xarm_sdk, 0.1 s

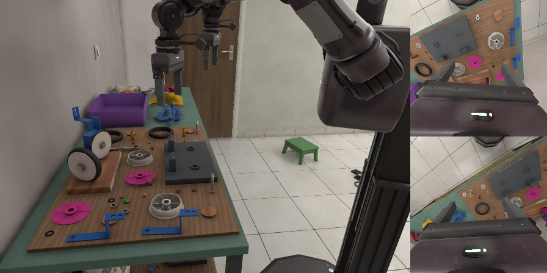R 549 -184 349, 0 0 -100, 0 100 0, 110. L 556 213 319, 0 0 -100, 0 100 0, 110. Base. Camera 247 920 531, 25 -88 -40, -96 -29 2
right.set_servo_cartesian([549.3, -184.4, 349.2, -180.0, -0.1, -180.0])
right.set_gripper_position(850)
left.set_servo_cartesian([556.4, 213.1, 319.1, -180.0, -0.1, 179.9])
left.set_gripper_position(850)
base.move(0.0, 0.0, 0.0)

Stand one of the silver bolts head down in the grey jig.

right.set_servo_cartesian([548.9, -184.4, 349.5, -180.0, 0.0, -180.0])
left.set_servo_cartesian([552.8, 212.7, 314.5, -180.0, -0.1, 179.4])
left.set_gripper_position(541)
